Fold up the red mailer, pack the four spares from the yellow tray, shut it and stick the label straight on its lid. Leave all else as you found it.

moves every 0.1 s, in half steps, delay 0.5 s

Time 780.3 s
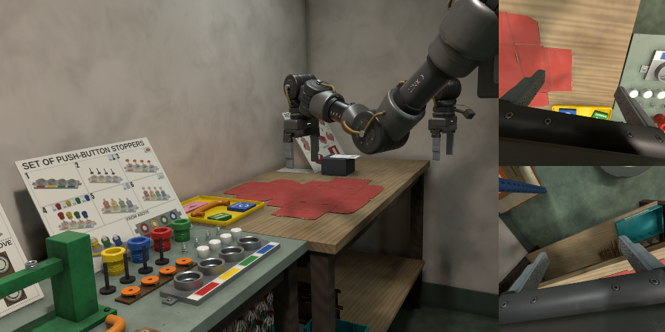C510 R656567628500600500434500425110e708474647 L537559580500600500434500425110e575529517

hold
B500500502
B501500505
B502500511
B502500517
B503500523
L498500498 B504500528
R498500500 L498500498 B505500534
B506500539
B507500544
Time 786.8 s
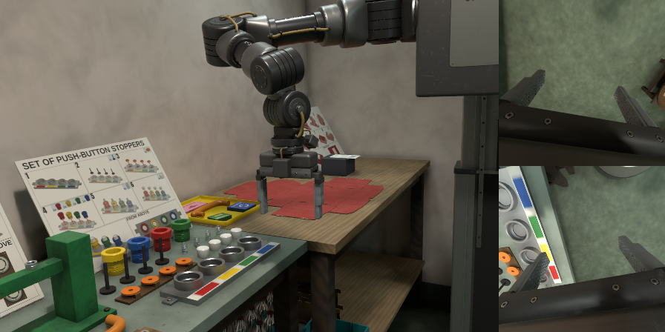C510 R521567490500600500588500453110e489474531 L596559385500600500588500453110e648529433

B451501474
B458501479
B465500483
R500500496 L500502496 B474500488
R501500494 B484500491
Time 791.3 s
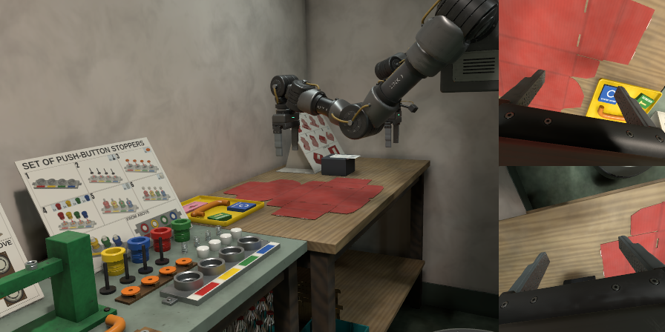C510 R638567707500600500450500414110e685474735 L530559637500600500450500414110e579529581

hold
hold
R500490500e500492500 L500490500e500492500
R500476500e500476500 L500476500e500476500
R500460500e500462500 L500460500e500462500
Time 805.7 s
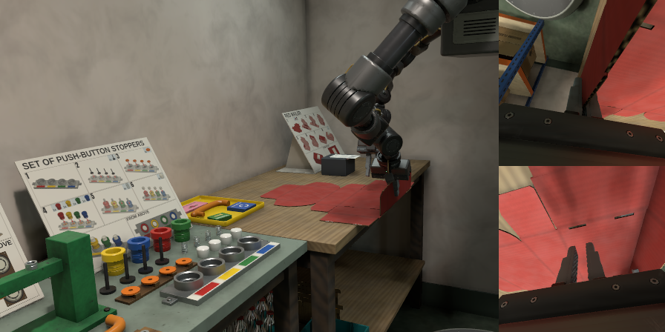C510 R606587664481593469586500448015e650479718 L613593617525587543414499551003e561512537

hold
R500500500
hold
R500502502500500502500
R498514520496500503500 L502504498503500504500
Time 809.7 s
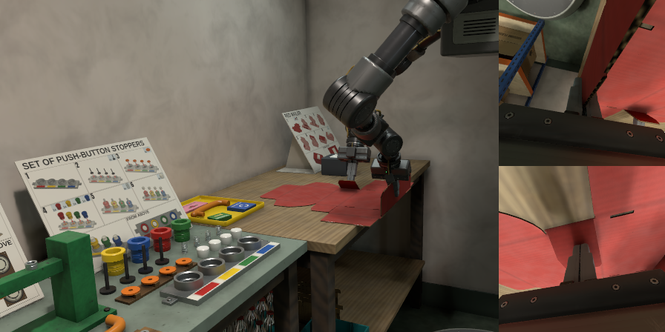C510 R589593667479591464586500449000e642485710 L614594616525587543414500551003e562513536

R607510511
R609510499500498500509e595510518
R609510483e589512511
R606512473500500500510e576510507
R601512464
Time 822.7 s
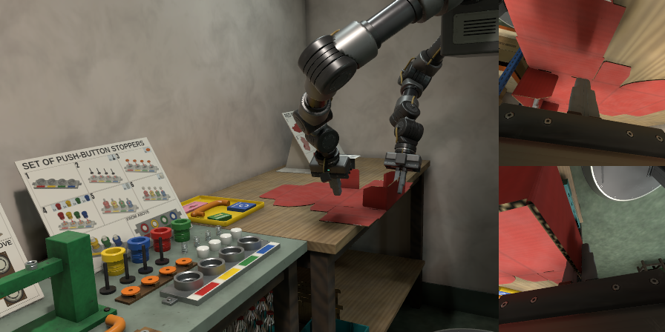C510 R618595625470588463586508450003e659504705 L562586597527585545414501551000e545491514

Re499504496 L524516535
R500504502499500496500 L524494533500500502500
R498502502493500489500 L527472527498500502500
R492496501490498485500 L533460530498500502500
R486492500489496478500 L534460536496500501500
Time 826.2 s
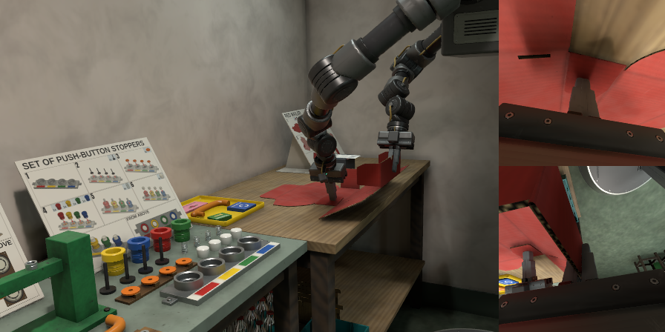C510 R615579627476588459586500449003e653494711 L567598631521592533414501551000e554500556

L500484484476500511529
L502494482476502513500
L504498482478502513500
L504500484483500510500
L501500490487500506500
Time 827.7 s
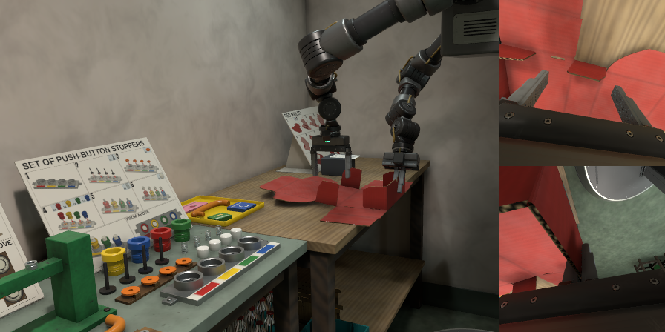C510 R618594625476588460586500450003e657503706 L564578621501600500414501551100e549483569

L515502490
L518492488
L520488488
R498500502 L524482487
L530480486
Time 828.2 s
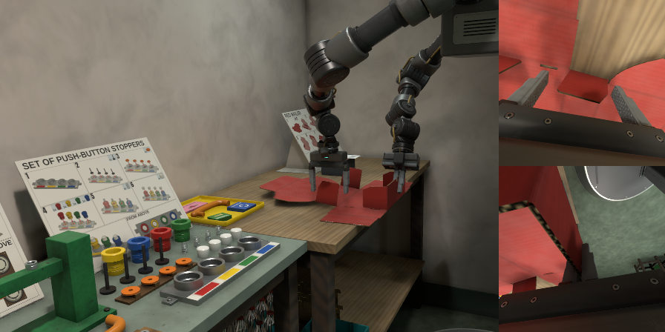C510 R618594625476588459586500450003e657503706 L562591621501600500414501550100e554490569

L532480482
L535482480498500498492
L537482478e495494493
L541484479498500498480
L543492477
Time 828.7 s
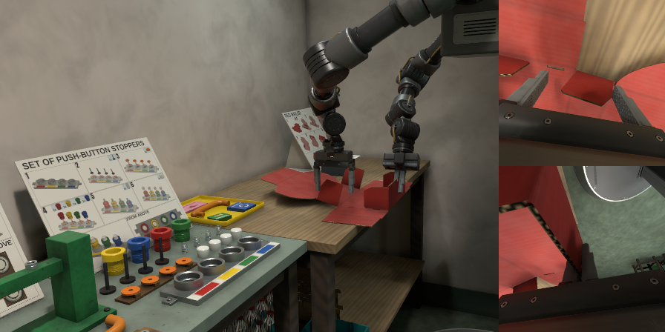C510 R619595625477588459587500451003e657503706 L566589618500600500414500550101e552490566

L543500477497502496484
L539506479
L535510480499500496485
L530514484499500496500
L524514487
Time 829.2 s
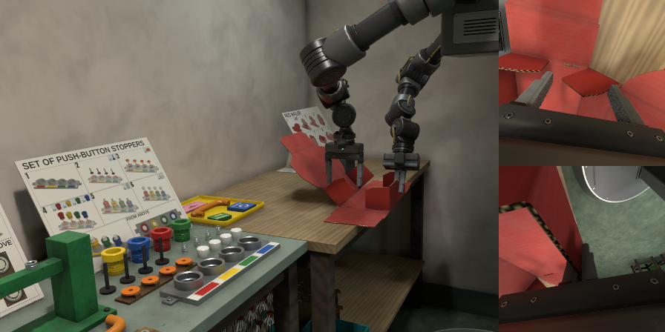C510 R619595625478588458588499452003e657502705 L574582614498600501413498550081e550489563

L515518492
L509520495
L509522495
hold
hold
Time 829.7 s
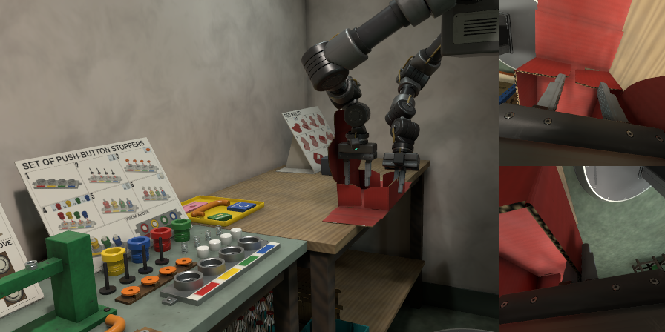C510 R618595625477588459587500451003e657503705 L582583609499600500413499550052e551492562

R496500501500502500521
hold
hold
R500500500
hold
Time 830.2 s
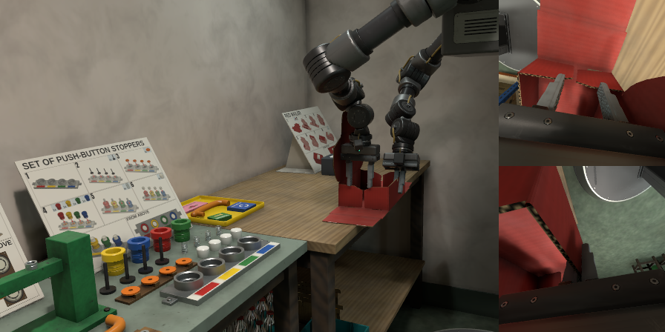C510 R618595625477588459587499451003e657503705 L583583608498600501413497550053e552493562

hold
R501488504500500500504
R505468511
R508444519500500500516
R513424528500498500500
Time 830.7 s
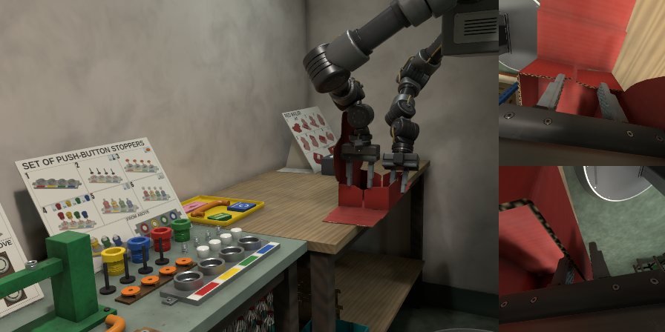C510 R618595625477588459587500450024e657503705 L583583608498600501413497550053e552493562

R503428543500496500518
R484452561e507442543
R469476573500500500521e506448535
R462492578
R464516566498500500512
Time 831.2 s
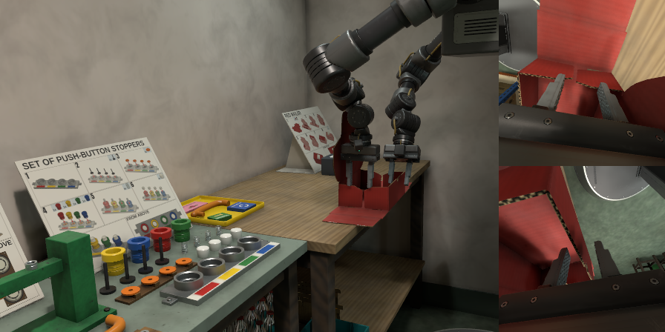C510 R620586628477588459587500450040e658499709 L583583608498600501413497550053e552493562

R469546540
R476568517500500500506
R479576504500500500500
R484572496
R491556495
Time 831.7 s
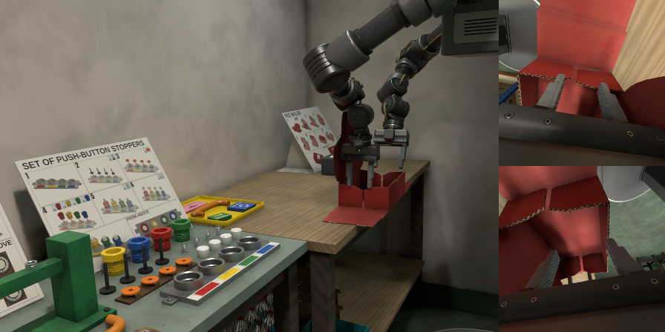C510 R614577645477588459587500451082e661486719 L584583608498600501413497550053e552493562

R495540495e488520480
R496528498
R498522500
R498516500
R498516500
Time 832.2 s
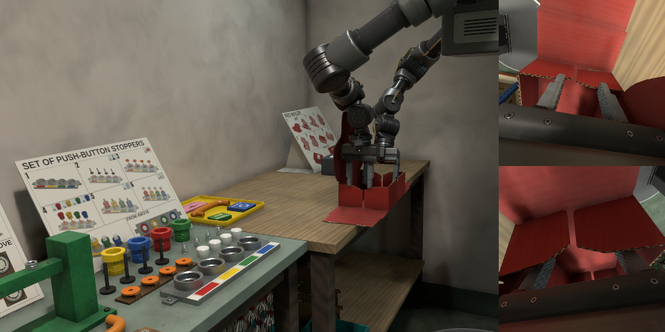C510 R609595648477588458587499451090e659493714 L584583608498600501413497550053e552493562

R500522500
R500524500
hold
hold
L507496491497504494500
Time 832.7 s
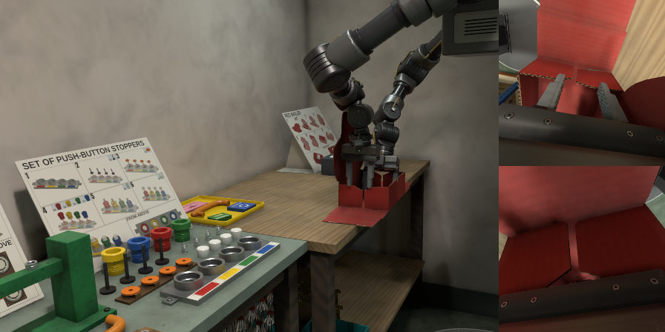C510 R608600647477588458587500451090e657497710 L584583608498600501413497550053e552493562

L504476484499506492500e479476491
L494472465507514493500e463470457
L485480446515526496500
L484488434519530496500
L484492434519530496500
L487500440520532500500
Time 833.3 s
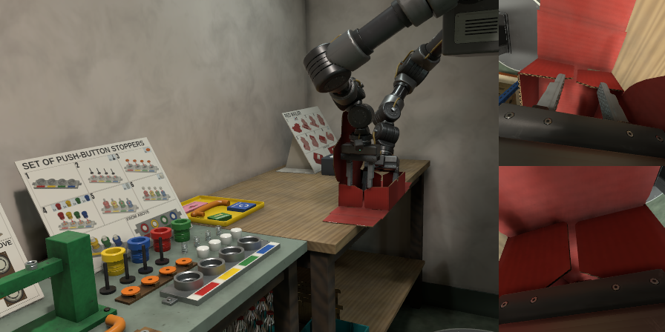C510 R608600647477588458587500451090e657497710 L584583608498600501414498551052e551492561

L490506448520532502494
L497512457519530506500
L500518466519528510490
L503524472518528514500
L505528476520528517495
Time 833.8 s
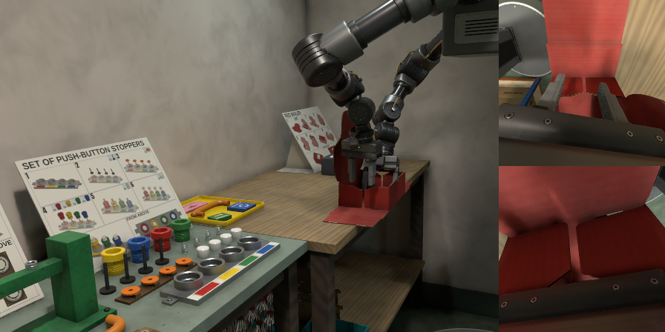C510 R608600647477588458587500451090e657497710 L582578594503599513426493567052e542488540

L505528478520528517500
L505528476518528516496e533516427
L507528477518528514500e532514437
L507528477520528515495e533514442
L507528477520528517500
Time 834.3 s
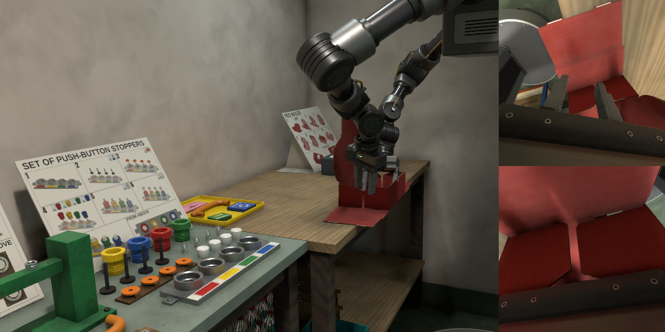C510 R608600647477588458587500451090e657497710 L581580583502596528446477581042e544491514

L507528479520528517496
L509528479520528517500
L509526479520528517496
L507526477520528517500
L507526477520526517495
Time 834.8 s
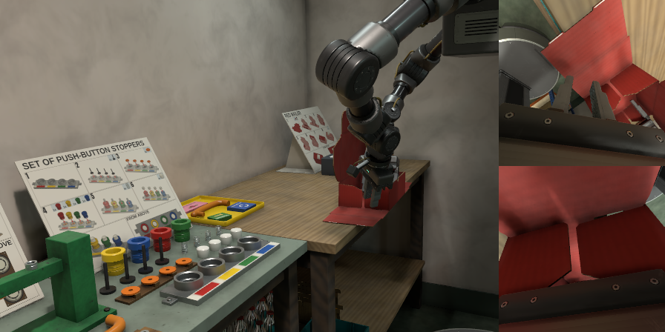C510 R608600647477588458587500451090e657497710 L584588576498589546476455586028e553495495

L509528475518528516500
L511528475518528514496
L511526477518526514500
L509528479518526514497
L500542486515522512500
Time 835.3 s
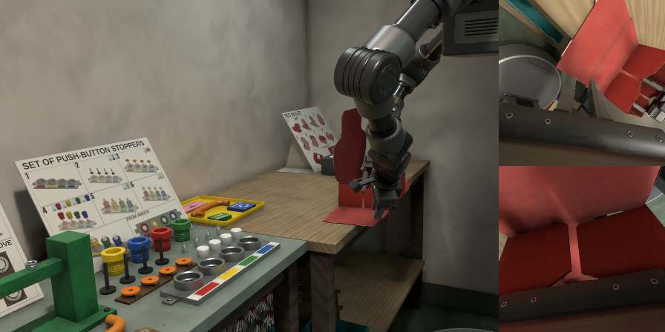C510 R608600647477588458587500451090e657497710 L586595569499579561505439579020e560498486

L486554496511516509500
L472550511
L459536521e498520536
L457520525
L461504521
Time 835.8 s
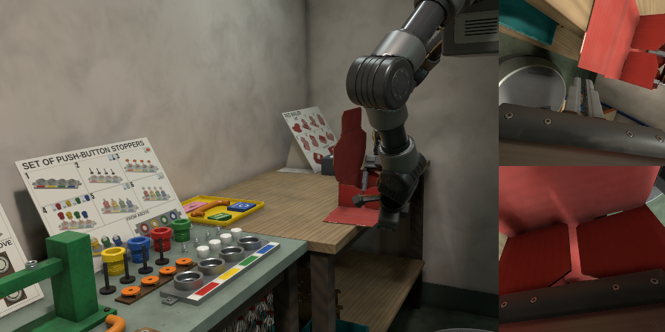C510 R608600647477588458587500451090e657497710 L589602562505567574533429562006e565502484

L474480513
L489458505500500500511
L498446504499498496500
L501442506499496494524
L503444512499494492500
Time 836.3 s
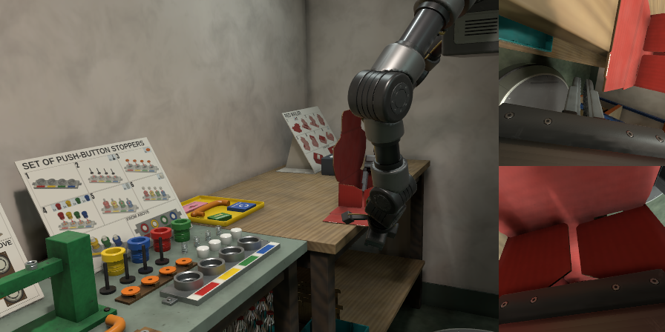C510 R608600647477588458587500451090e657497710 L584612564508564577540428556006e567509492

L506446519499494492517
L507446525501494494500e483472492
L508452529
L505472521
L501490510500500498500
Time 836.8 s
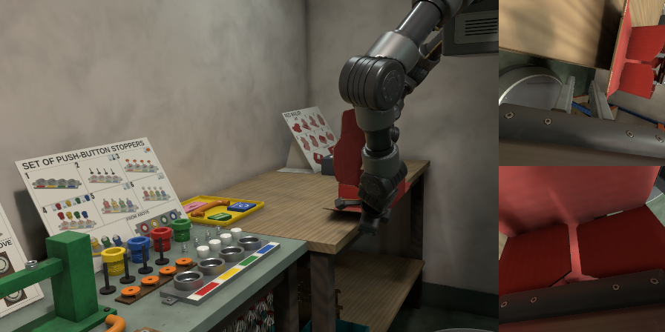C510 R608600647477588458587500451090e657497710 L580601566508564576538427557030e562501487

hold
hold
hold
L503482525502498498516
L508464549504498499531
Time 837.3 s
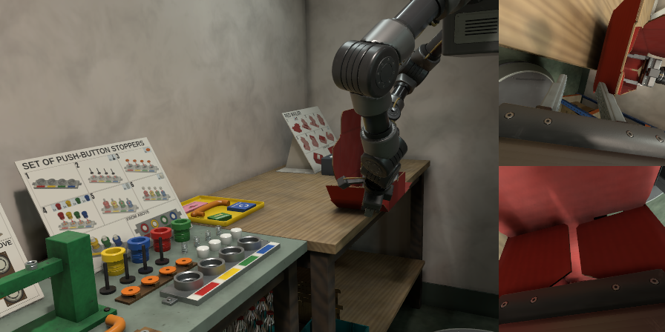C510 R608600647477588458587500451090e657497710 L582589571507564577533426559047e558495485

L508460563506498499500
L508466569508498497500
L511476572508496497500
L513486574508496499500
L513494574506496501500e500532550
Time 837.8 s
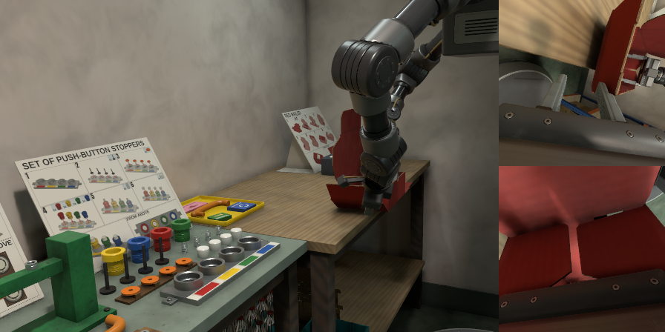C510 R608600647477588458587500451090e657497710 L582588572508564577532426558047e558494485

L513500574502496502491
L512506568493496507500
L511510558482496512486
L506512547476496517500
L502516534469496520500
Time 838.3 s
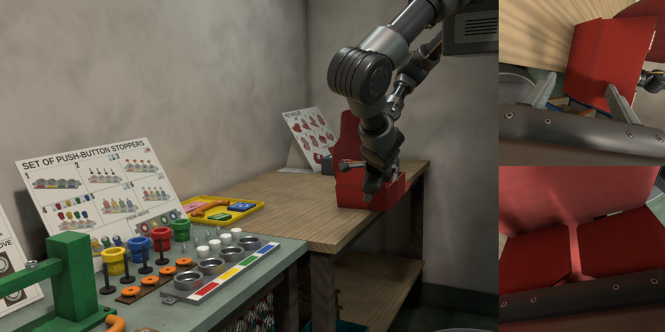C510 R608600647477588458587500451090e657497710 L586579589507558581530421554078e557499493

L501518522467498520500
L498518516465498520496e490502567
L497516510463498520500
L497516510466500518500
L495518505466500518500
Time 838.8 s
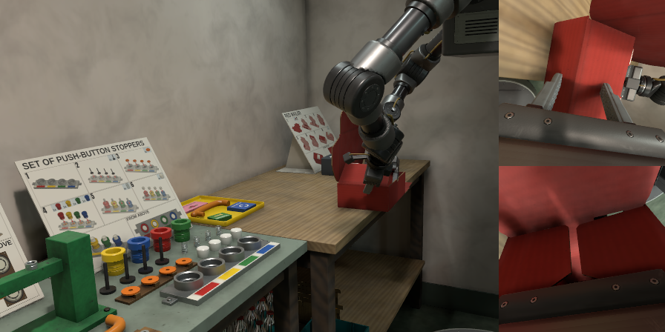C510 R608600647477588458587500451090e657497710 L590580606498565576534429561062e557506508

L496522503465500520496
L494528499465500520500
L492538499466500518495
L491548495466500518500
L493556491470500514484
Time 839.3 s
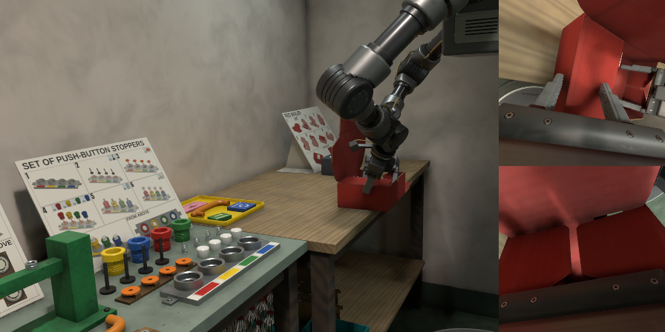C510 R608600647477588458587500451090e657497710 L591583609484583553544458579058e555507524

L490544483476500511500
L490528483485500506477
L490510485
L490504487494500503490
L491500491489500505490
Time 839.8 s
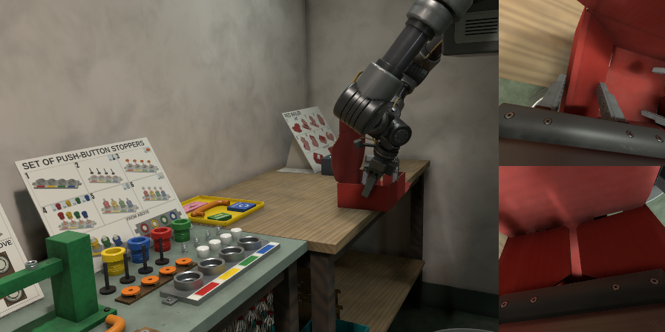C510 R608600647477588458587500451090e657497710 L590589609470591529548488587049e569519535

L495498495492500503492
L496494498496500501482
L498494502
L498494502
L498492502
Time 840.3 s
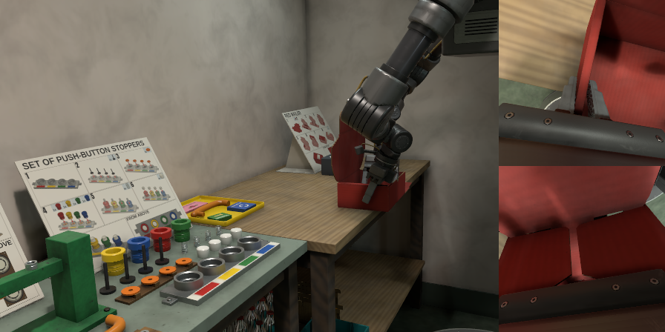C510 R608600647477588458587500451090e657497710 L588595606464591519549501587018e572521537

hold
hold
L498508502
L498514502
L498520502
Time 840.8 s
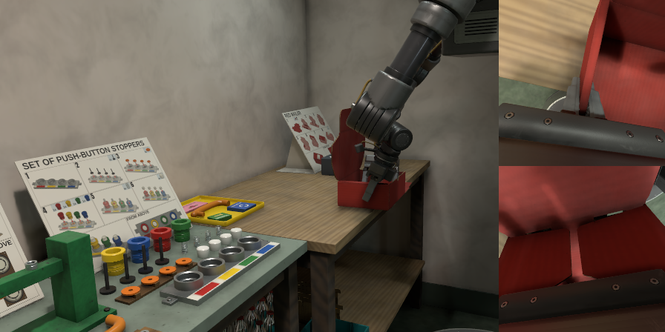C510 R608600647476587458587500451090e658497710 L588593605463591517549503587009e575523535

L498522502
R500524500
hold
hold
R503500506500498500496
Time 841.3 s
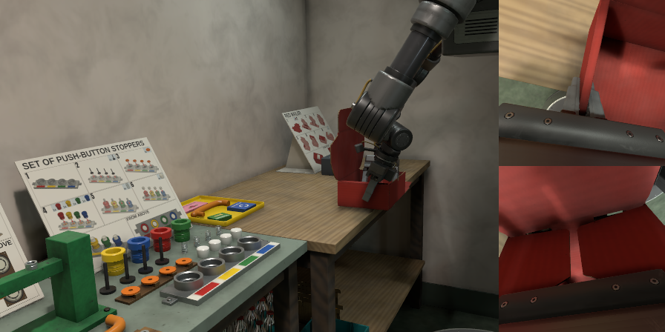C510 R608600647477588458587500451090e658497710 L588594605464591518549503587009e574523535

R508472513500498500482
R512434520500498502500
R517408524502496502474e520438549
R523402527501492504500e526430552
R527412527501488506488e537436547
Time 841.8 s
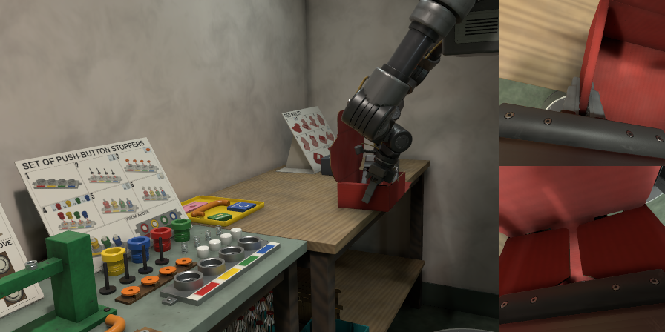C510 R608600647477588458587500451090e657497710 L588595605464591519549502587009e572521536

R539444527504482513500e552458537 L499516496492500503500
R551476524506476519494e563476528
R560496521505470523500
R558498521505470523494
R556498521505470523500
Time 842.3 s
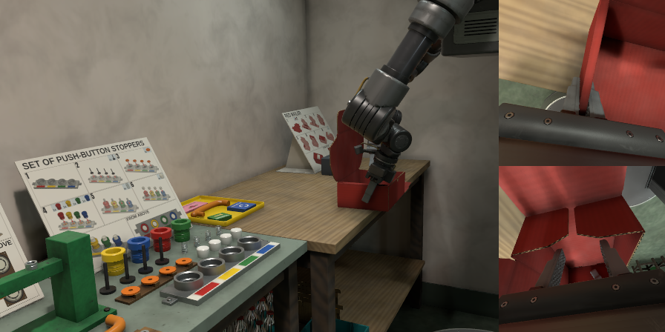C510 R612583652477588459589502454056e662486720 L588595606464591519549502587009e572522536

R556498519505470523495
R556500519505472523500
R554502521507472523494
R552506520507472523500
R548512520509472525497
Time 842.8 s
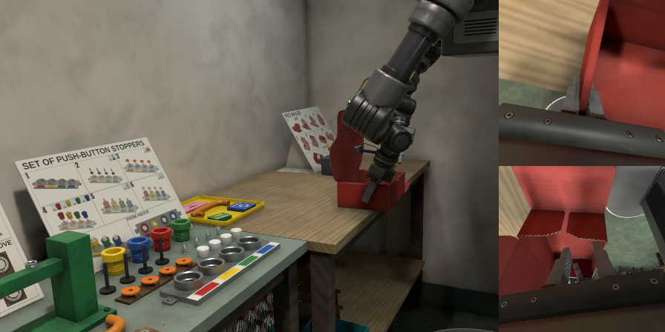C510 R625575658471586458595520475034e679479727 L588595606464591518549502587009e573522536

R538520521511474526500
R532528522511476526495
R526534521513478526500
R522540521515478528500
R520544521515478528500
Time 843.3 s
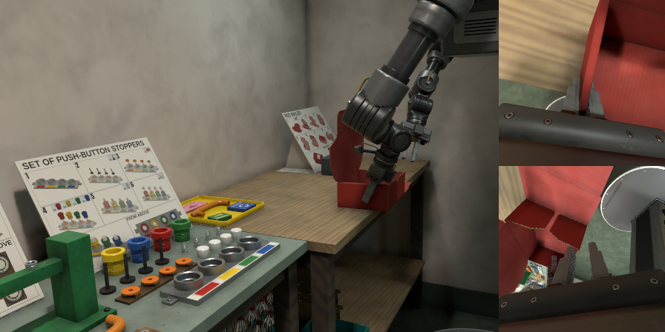C510 R640575663465582454592540503023e697476729 L588595606464591518549502587009e573522536

R518544520515478528496e503526488
R516542520513480528500
R516542520513480528500
R518544518515480528500
R520542519515480526500
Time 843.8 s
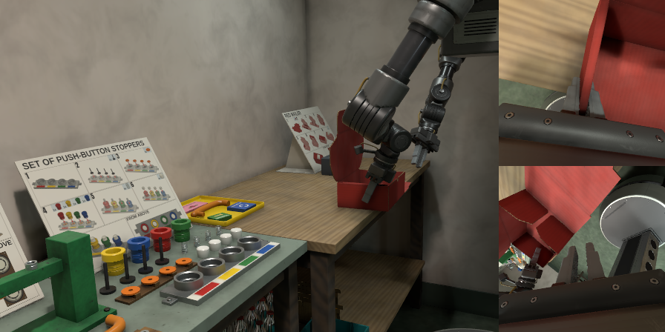C510 R648581668457578455578557525015e706478727 L588595606464592518549502587009e573522536

R520542519515480526500
R516544520515480526503
R506556519511484522500
R493564521508490515495
R475554523505494509500
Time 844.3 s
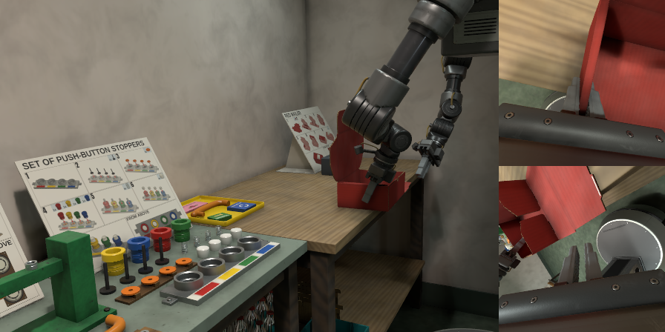C510 R653594674446571455551571549011e707486723 L588595606464592518549502587009e573522536

R461536523
R457518523
R463504522
R476480515500502500500
R491462507
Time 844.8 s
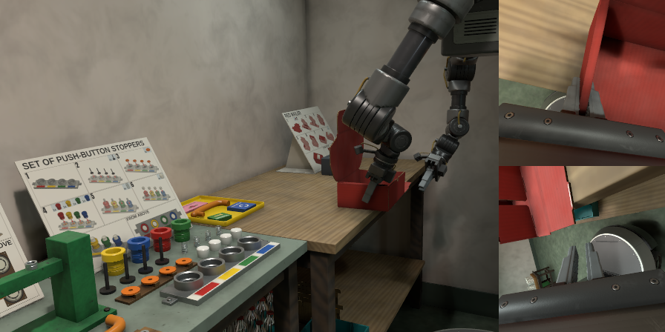C510 R656607679439564453527573563014e705499715 L588595606464592518549502587009e573522536

R500470502
R498488502
hold
hold
hold
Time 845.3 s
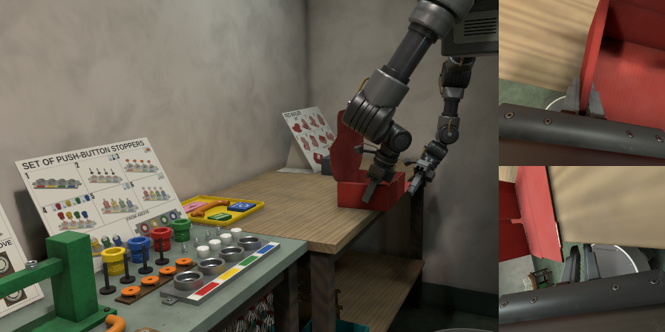C510 R647610684439563453526572564007e700502714 L588595606464592518549502587009e573522536

hold
hold
hold
R498502502
hold
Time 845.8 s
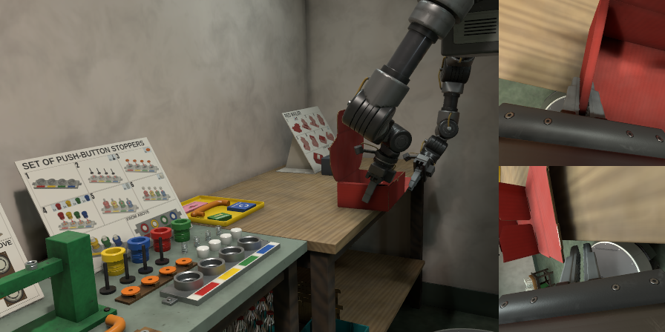C510 R647606684438563453526572564007e701498716 L588595606464592518549502587009e573522536

hold
hold
R496476498496502498510e496478516
R494452497495504495523
R491442495495506495500
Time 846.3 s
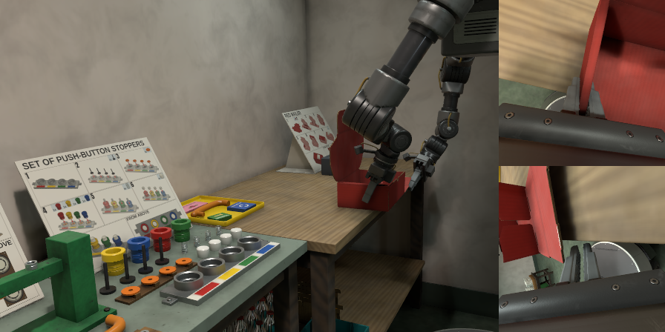C510 R647607684438563453526572564007e701499716 L588595606464592518549502587009e573522536

R488444486495506495530
R482446480494504497500
R477448477496502498519
R467450472496502501500
R458454467496502503518
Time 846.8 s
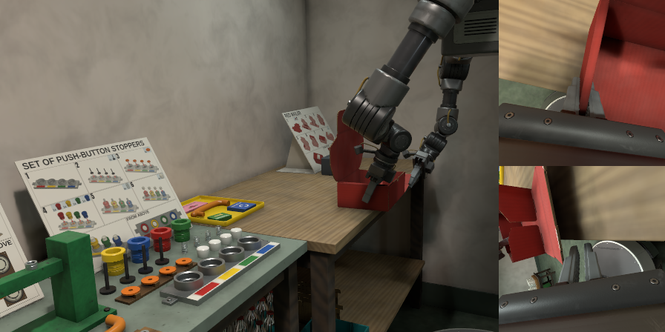C510 R646602684439564453528573562017e701494719 L588595606464592518549502587009e573522536

R452460462493502505500
R447466457493504505500
R445476453493504507500e472514497
R446484451493504507500
R446492449495504505500
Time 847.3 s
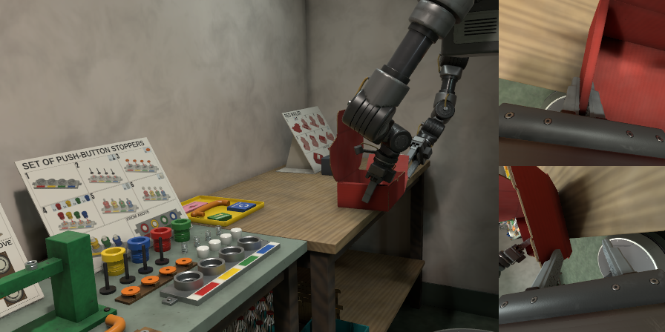C510 R642589680439564453532574559063e704484725 L588595606464592518549502587009e573522536

R448498447500504502491
R452504452510504497500
R457510458519504492483
R465514470528504489500
R472516478534504486500e449514490
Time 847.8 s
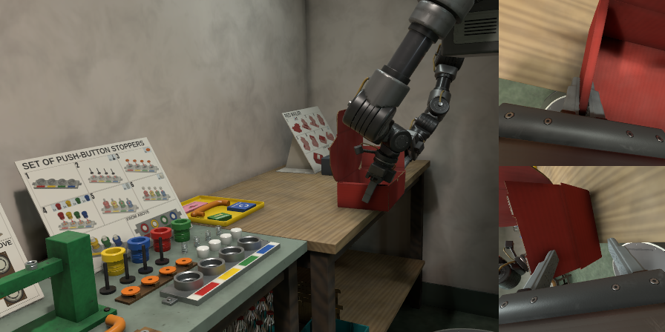C510 R630580668434558452530579554079e698486724 L588595606464592518549502587009e573522536

R481516488536502484500
R487516492534502482495
R489516495534500482500
R489514493532500482500
R490518497532500482500
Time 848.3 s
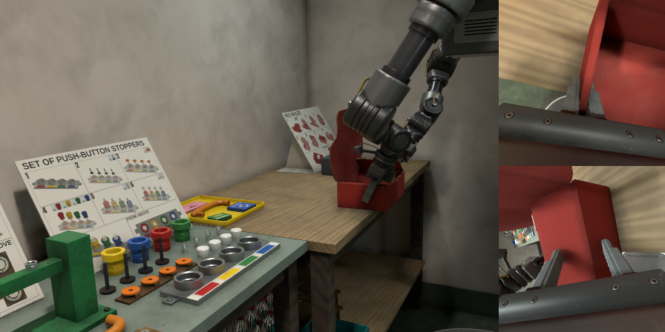C510 R617580655434564461534572561062e688493721 L588595606464592518549502587009e573522536

R492524497532498482497
R494532501532498482500
R496538503532500482494
R499550508532500482500
R501558508528500485490
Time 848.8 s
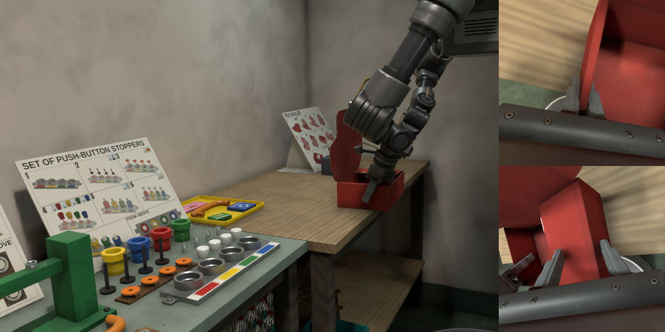C510 R615583654446583486544542579057e675495718 L588595606464592518548502587009e573522536

R506546515520500488484
R508530515511500491490
R506514513505500495490
R505504511504500497490
R505500511504500497490
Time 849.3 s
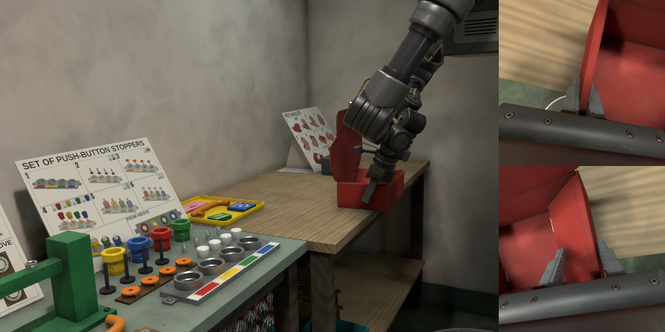C510 R614590654461591513548508587049e660502708 L588595606464592518548502588009e573522536

R503498508504500497490
R501496506507502495490e505514489
R501496504507502495490
R500494502504502497492
R498496498504502497494
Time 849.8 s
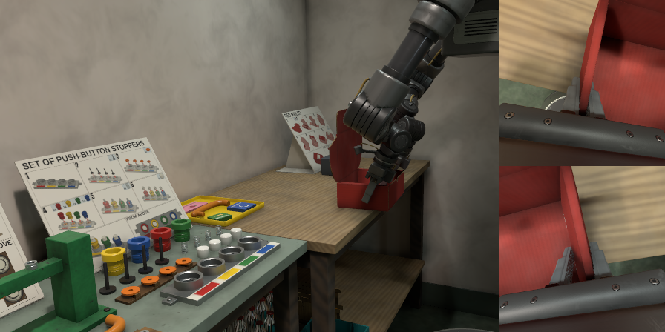C510 R615595657465591522548498588027e660506704 L587595606464592518548502587009e573522536

R497496496504502497495
R499498496502502498500
hold
hold
R476500501 L494506501
